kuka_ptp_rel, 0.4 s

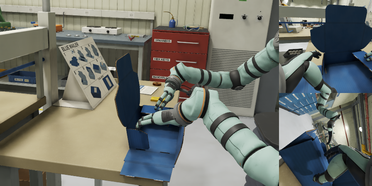R joints 33 41 -24 98 106 -58 -57, 519 -114 873, 42 38 -82, -1 91 41, 60, tips 13 3 104, 18 75 105, 3 76 105. L joints 31 44 -31 120 53 -69 102, 492 99 894, 8 -69 -72, -98 -17 6, 81, tips 13 31 89, 18 -110 90, 3 -110 91. Torso joints 230. Base. Camera 427 947 1255, 15 -94 -29, -98 -17 4

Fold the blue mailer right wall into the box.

R: PTP_REL {A1 0.97, A2 -0.37, A3 0.09, A4 -1.87, A5 1.02, A6 -0.53, A7 -1.05}
R: GRIP(45.4)
L: PTP_REL {A1 0.68, A2 -1.21, A3 -1.97, A4 -2.94, A5 0.74, A6 3.90, A7 -4.58}
